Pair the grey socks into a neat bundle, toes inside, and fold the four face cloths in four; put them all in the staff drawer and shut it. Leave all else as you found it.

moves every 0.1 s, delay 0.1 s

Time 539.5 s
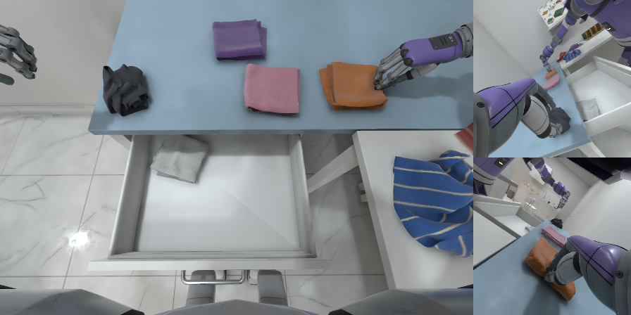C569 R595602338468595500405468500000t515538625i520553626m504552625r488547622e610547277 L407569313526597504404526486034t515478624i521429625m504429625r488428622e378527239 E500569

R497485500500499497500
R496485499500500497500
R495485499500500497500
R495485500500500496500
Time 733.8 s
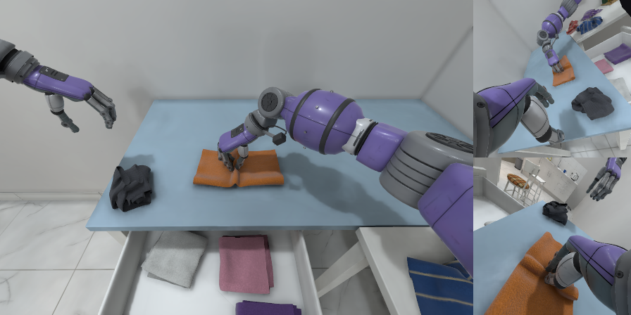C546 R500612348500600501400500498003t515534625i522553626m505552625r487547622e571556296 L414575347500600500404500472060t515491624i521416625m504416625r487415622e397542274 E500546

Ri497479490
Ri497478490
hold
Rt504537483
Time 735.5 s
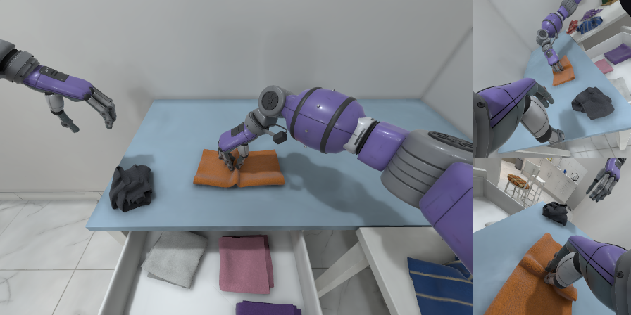C546 R500610348500600500400500497003t516534625i523552626m504552626r487547622e571555296 L414575347500600500404500472060t515491624i521416625m504416625r487415622e397542274 E500546

R500481500
R500480500
R500480500
R500480501
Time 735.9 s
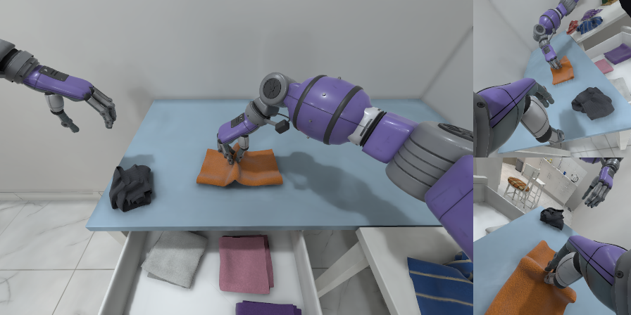C546 R500601348500600500400500497003t516534625i523552626m504552626r487547622e572551297 L414575347500600500404500472060t515491624i521416625m504416625r487415622e397542274 E500546

R500481500499500500500
R500480500
R500480500e501486503
R499481500
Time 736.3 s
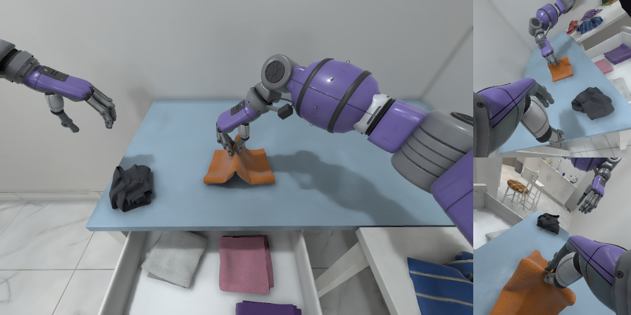C546 R500593348500600499400500497003t516534625i523552626m504552626r487547622e573546298 L414575347500600500404500472060t515491624i521416625m504416625r487415622e397542274 E500546

R500481500
R500480500
R500480500
R500480501
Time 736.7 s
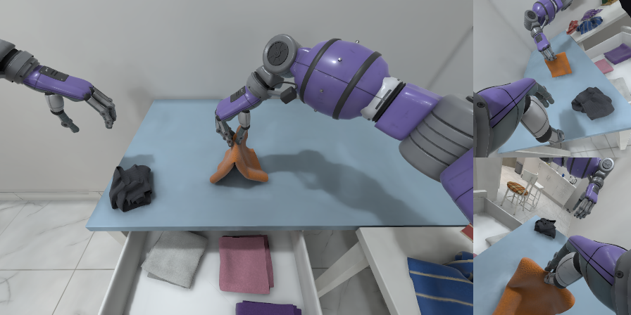C546 R500584348500600499400500497003t516534625i523552626m504552626r487547622e573542299 L414575347500600500404500472060t515491624i521416625m504416625r487415622e397542274 E500546

R500480500
R500483500
R500485500
R500489500
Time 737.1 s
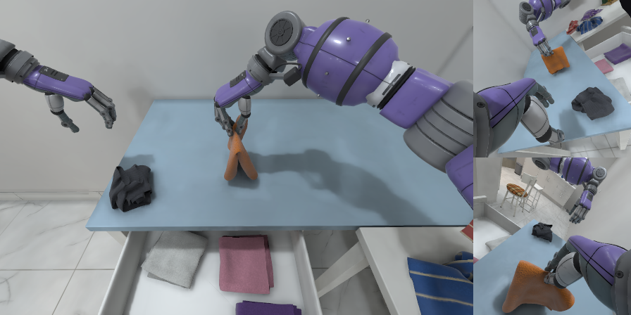C546 R500576348500600499400500497003t516534625i523552626m504552626r487547622e573539299 L414575347500600500404500472060t515491624i521416625m504416625r487415622e397542274 E500546

R499492500
hold
hold
hold
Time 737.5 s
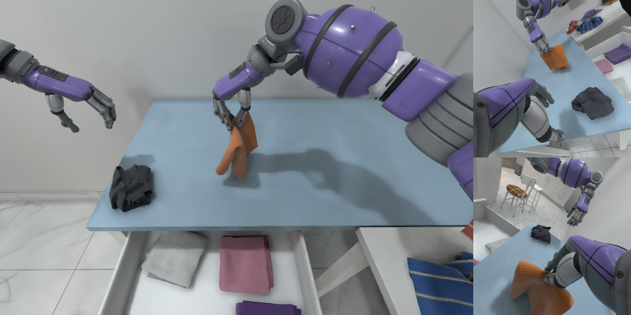C546 R500573348500600499400500497003t516534625i523552626m504552626r487547622e573538299 L414575347500600500404500472060t515491624i521416625m504416625r487415622e397542274 E500546

hold
hold
hold
hold
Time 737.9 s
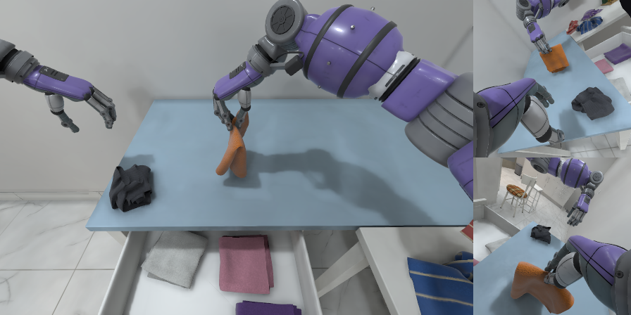C546 R500574348500600499400500497003t516534625i523552626m504552626r487547622e572538299 L414575347500600500404500472060t515491624i521416625m504416625r487415622e397542274 E500546

hold
hold
hold
hold
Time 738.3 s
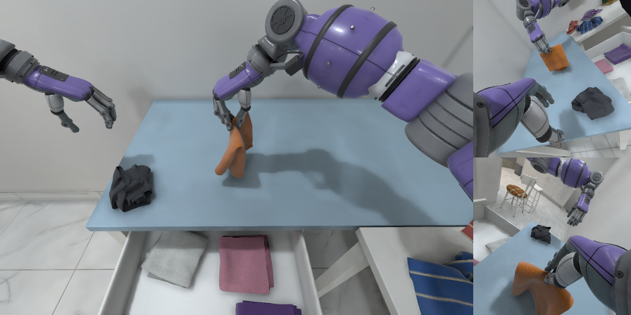C546 R500574348500600499400500497003t516534625i523552626m504552626r487547622e572538299 L414575347500600500404500472060t515491624i521416625m504416625r487415622e397542274 E500546

hold
hold
hold
hold
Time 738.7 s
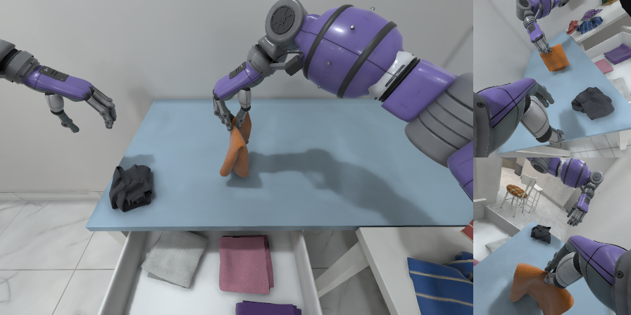C546 R500574348500600499400500497003t516534625i523552626m504552626r487547622e572538299 L414575347500600500404500472060t515491624i521416625m504416625r487415622e397542274 E500546

hold
hold
hold
hold
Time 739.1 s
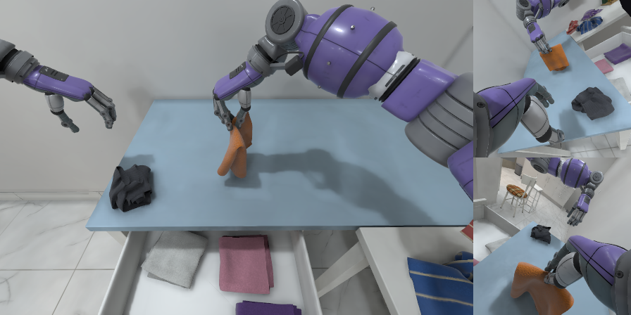C546 R500574348500600499400500497003t516534625i523552626m504552626r487547622e573538299 L414575347500600500404500472060t515491624i521416625m504416625r487415622e397542274 E500546

hold
hold
hold
hold
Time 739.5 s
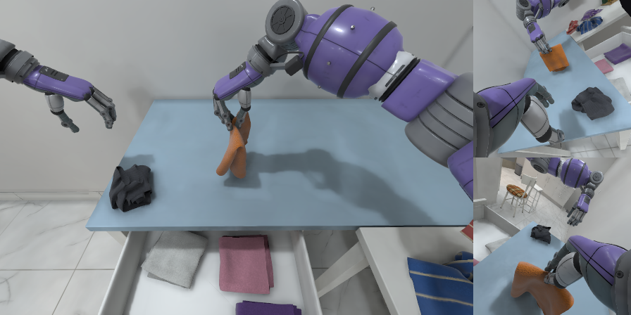C546 R500574348500600499400500497003t516534625i523552626m504552626r487547622e572538299 L414575347500600500404500472060t515491624i521416625m504416625r487415622e397542274 E500546

hold
hold
hold
hold
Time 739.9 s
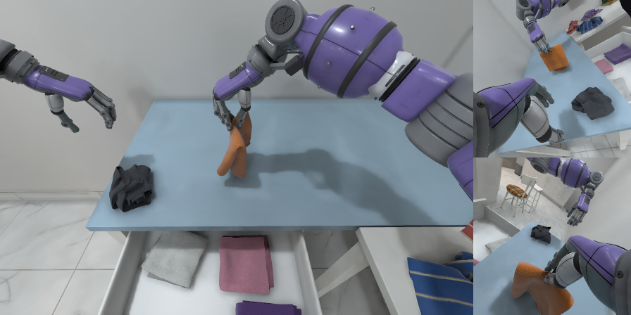C546 R500574348500600499400500497003t516534625i523552626m504552626r487547622e572538299 L414575347500600500404500472060t515491624i521416625m504416625r487415622e397542274 E500546

hold
hold
hold
hold
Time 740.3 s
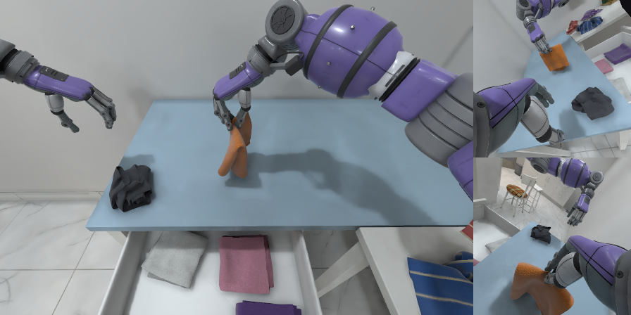C546 R500574348500600499400500497003t516534625i523552626m504552626r487547622e572538299 L414575347500600500404500472060t515491624i521416625m504416625r487415622e397542274 E500546

hold
hold
R500498500
R501496500
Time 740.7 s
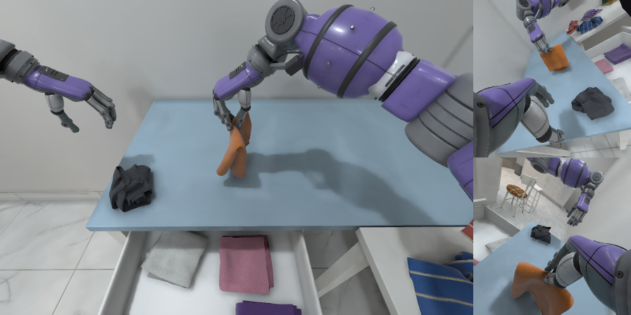C546 R500574348500600499400500497003t516534625i523552626m504552626r487547622e572538299 L414575347500600500404500472060t515491624i521416625m504416625r487415622e397542274 E500546

R500493499
R500491499
R500489498501500500500
R500489498
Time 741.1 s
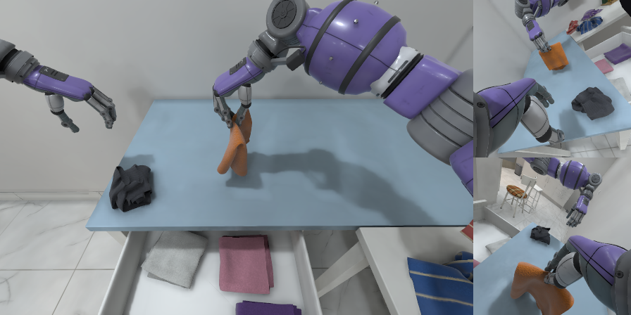C546 R500570348500600499400500497003t516534625i523552626m504552626r487547622e573536299 L414575347500600500404500472060t515491624i521416625m504416625r487415622e397542274 E500546

R500489499
R500490499
R500492499
R500495499
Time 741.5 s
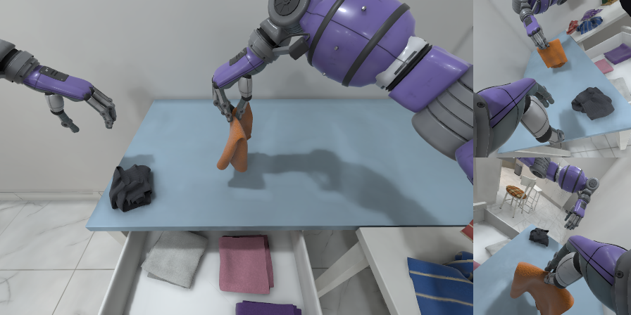C546 R500566347500600500400500497003t516534625i523552626m504552626r487547622e573534299 L414575347500600500404500472060t515491624i521416625m504416625r487415622e397542274 E500546

Re502494499
hold
hold
hold
